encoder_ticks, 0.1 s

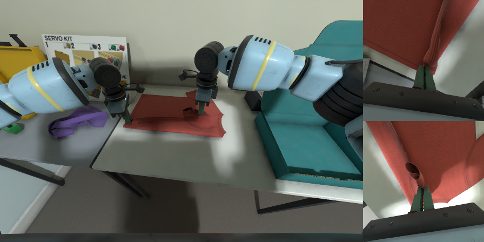R joints 131 18 -95 76 96 -88 -19, 597 -82 75, 0 0 -100, 98 -22 0, 4. L joints 122 40 -88 91 87 -90 -30, 578 228 40, 1 1 -100, -99 -16 -1, 3. Torso joints 277. Base. Head 0 49. Camera 231 0 424, 66 0 -75, 0 -100 0
3535,2253,965,2918,3142,1047,1830,4,3435,2507,1049,3082,3037,1020,1706,3,277,0,0,2048,2048,2602

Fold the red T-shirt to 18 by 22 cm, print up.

3523,2244,962,2889,3133,1055,1822,6,3431,2502,1050,3072,3034,1022,1734,6,277,0,0,2048,2047,2602
